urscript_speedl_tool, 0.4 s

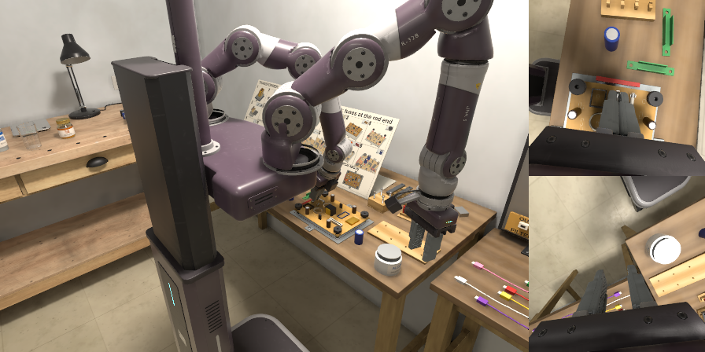R 324 522 602, 0 100 1, -33 -1 95, 33. L 141 624 1017, -25 90 35, 81 0 59, 5. Base. Camera 678, -2 47 88, 100 5 0

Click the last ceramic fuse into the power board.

speedl(in_tool([0.000, 0.000, 0.000, 0.00, 0.00, 0.00]), a=5) # right
rq_move(165) # right
speedl(in_tool([-0.004, -0.001, 0.007, 0.00, 0.00, 0.00]), a=5) # left
rq_move(255) # left
set_base([0.000, 0.000, 0.000])
